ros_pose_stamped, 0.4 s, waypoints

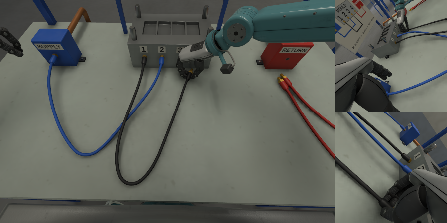R 562 -64 15, 9 -4 -100, 35 94 0, 11, tips 15 33 124, 23 58 125, 6 59 124. L 450 420 165, 0 0 -100, -65 76 0, 96, tips 15 12 123, 21 -104 125, 4 -107 125. Base. Head 1 59. Camera 168 2 419, 52 1 -86, 2 -100 0
right_pose: {position: {x: 0.5617, y: -0.0637, z: 0.0154}, orientation: {x: 0.179, y: 0.983, z: -0.009, w: 0.048}}
right_gripper: {position: 0.0107}
right_thumb: {thumb_x: 0.0149, thumb_y: 0.0327, thumb_z: 0.1238}
right_index: {index_x: 0.0227, index_y: 0.0582, index_z: 0.1251}
right_middle: {middle_x: 0.0061, middle_y: 0.0586, middle_z: 0.1240}
left_pose: {position: {x: 0.4497, y: 0.4205, z: 0.1652}, orientation: {x: -0.344, y: 0.939, z: 0.000, w: 0.001}}
left_gripper: {position: 0.0960}
left_thumb: {thumb_x: 0.0153, thumb_y: 0.0123, thumb_z: 0.1230}
left_index: {index_x: 0.0213, index_y: -0.1037, index_z: 0.1249}
left_middle: {middle_x: 0.0039, middle_y: -0.1068, middle_z: 0.1247}
base: {forward: 0.0000, left: 0.0000, turn_left: 0.000}
head: {pan: 0.020, tilt: 1.030}

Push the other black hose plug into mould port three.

right_pose: {position: {x: 0.5621, y: -0.0649, z: 0.0134}, orientation: {x: 0.180, y: 0.982, z: -0.012, w: 0.048}}
right_gripper: {position: 0.0000}
right_thumb: {thumb_x: 0.0180, thumb_y: 0.0573, thumb_z: 0.1144}
right_index: {index_x: 0.0206, index_y: 0.0437, index_z: 0.1190}
right_middle: {middle_x: 0.0055, middle_y: 0.0482, middle_z: 0.1191}
left_pose: {position: {x: 0.4500, y: 0.4204, z: 0.1651}, orientation: {x: -0.344, y: 0.939, z: 0.000, w: 0.001}}
left_thumb: {thumb_x: 0.0152, thumb_y: 0.0120, thumb_z: 0.1231}
left_index: {index_x: 0.0214, index_y: -0.1055, index_z: 0.1243}
left_middle: {middle_x: 0.0038, middle_y: -0.1066, middle_z: 0.1247}
base: {forward: 0.0001, left: 0.0000, turn_left: 0.000}
head: {pan: 0.019, tilt: 1.029}
